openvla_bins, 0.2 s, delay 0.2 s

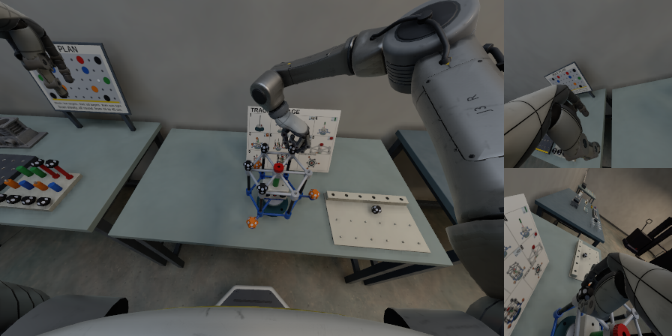R 150 -79 653, 1 65 76, 93 27 -24, 23, tips 16 33 134, 26 71 135, 6 73 135, -11 46 61. L -402 -183 378, 0 64 77, 47 68 -56, 35, tips 13 -16 134, 16 -87 136, 7 -47 80, -11 -43 71. Base. Camera 1486, 0 -64 -77

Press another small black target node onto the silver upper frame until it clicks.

128 131 131 128 128 128 16 128 129 128 128 127 128 128 126 128 128 128 128 128 128 128 128 128 128 86 128 128 128 128 128 128 128 128 128 128 128 128 128 128 128
